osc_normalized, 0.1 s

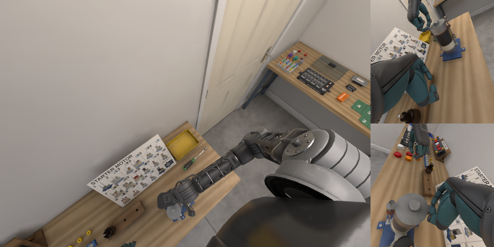R 232 50 197, -6 4 -100, 57 82 0, 0, tips 16 36 106, 19 56 108, 7 44 64, -10 43 56. L 221 311 172, 1 1 -100, -34 94 0, 6, tips 18 -32 106, 18 -62 108, 6 -44 74, -10 -40 65. Base. Camera 200 -46 1026, 28 -32 -90, -75 -66 0

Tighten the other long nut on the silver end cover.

[0.001, 0.000, 0.003, 0.004, -0.003, -0.084, 1.00, 0.000, 0.000, 0.000, 0.000, 0.000, 0.000, 0.000, 0.000, 0.000, 0.000, 0.000, 0.000, 0.000, 0.000, 0.000, 0.000, 0.000, 0.000, 0.87, 0.000, 0.000, 0.000, 0.000, 0.000, 0.000, 0.000, 0.000, 0.000, 0.000, 0.000, 0.000, 0.000, 0.000, 0.000]
